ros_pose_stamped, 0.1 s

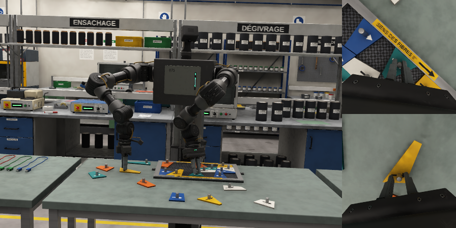R 446 -226 25, 0 0 -100, 82 58 0, 28. L 410 160 33, 31 28 -91, 67 -74 0, 13. Base. Camera 2239 487 581, -96 -25 -14, -26 97 4
right_pose: {position: {x: 0.4458, y: -0.2257, z: 0.0253}, orientation: {x: -0.461, y: -0.887, z: 0.002, w: 0.001}}
right_gripper: {position: 0.0283}
left_pose: {position: {x: 0.4101, y: 0.1601, z: 0.0326}, orientation: {x: -0.913, y: -0.350, z: -0.197, w: 0.075}}
left_gripper: {position: 0.0125}
base: {forward: 0.0000, left: 0.0000, turn_left: 0.000}

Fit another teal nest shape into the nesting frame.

right_pose: {position: {x: 0.4459, y: -0.2249, z: 0.0209}, orientation: {x: -0.461, y: -0.887, z: -0.001, w: -0.002}}
right_gripper: {position: 0.0003}
left_pose: {position: {x: 0.4109, y: 0.1632, z: 0.0300}, orientation: {x: -0.913, y: -0.350, z: -0.196, w: 0.075}}
left_gripper: {position: 0.0285}
